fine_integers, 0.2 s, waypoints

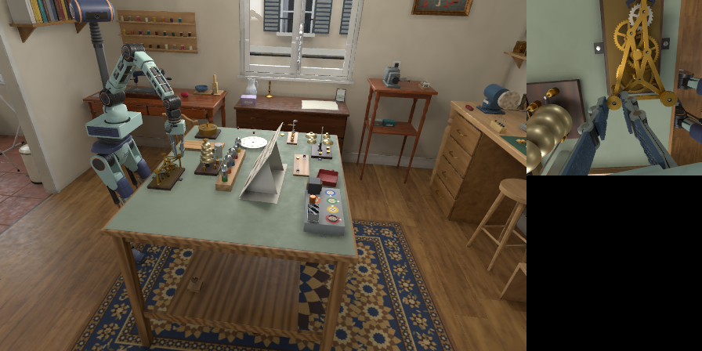R 505 -225 117, 1 0 -100, -98 -22 -1, 23. Base. Camera 1183 -1716 890, -12 86 -50, 99 15 2
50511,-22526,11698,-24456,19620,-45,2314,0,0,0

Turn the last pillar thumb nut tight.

50433,-22513,11715,-19347,24753,39,1361,-10,-7,1
